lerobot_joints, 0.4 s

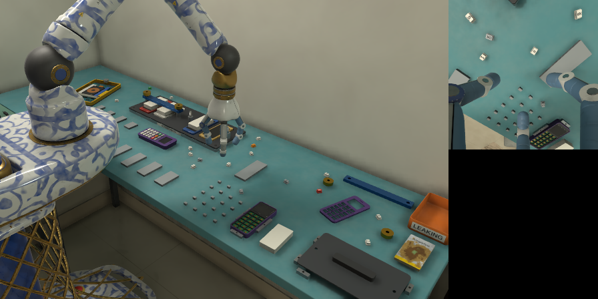R joints 4 45 -48 112 47 46 -1, 381 -283 900, 0 1 -100, 19 -98 -1, 69, tips 0 -43 147, 37 21 146, -37 21 147. Torso joints 580. Base. Camera -449 -952 1516, 67 54 -51, 63 -77 2
{"j1.pos": 4.4, "j2.pos": 44.8, "j3.pos": -47.9, "j4.pos": 112.0, "j5.pos": 47.4, "j6.pos": 45.8, "j7.pos": -1.1, "grip.pos": 49, "thumb_x.pos": 0.0, "thumb_y.pos": -42.9, "thumb_z.pos": 146.5, "index_x.pos": 36.9, "index_y.pos": 21.4, "index_z.pos": 146.4, "middle_x.pos": -36.6, "middle_y.pos": 21.1, "middle_z.pos": 146.7, "t1.pos": 580.2, "forward.pos": 0.0, "left.pos": 0.0, "turn_left.pos": 0.0}

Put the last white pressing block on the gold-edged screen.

{"j1.pos": 20.1, "j2.pos": 49.1, "j3.pos": -47.1, "j4.pos": 102.7, "j5.pos": 46.6, "j6.pos": 50.1, "j7.pos": -7.3, "grip.pos": 49, "thumb_x.pos": 0.0, "thumb_y.pos": -43.0, "thumb_z.pos": 146.5, "index_x.pos": 36.8, "index_y.pos": 21.7, "index_z.pos": 146.5, "middle_x.pos": -36.7, "middle_y.pos": 21.1, "middle_z.pos": 146.6, "t1.pos": 580.2, "forward.pos": 0.1, "left.pos": 0.1, "turn_left.pos": 0.0}
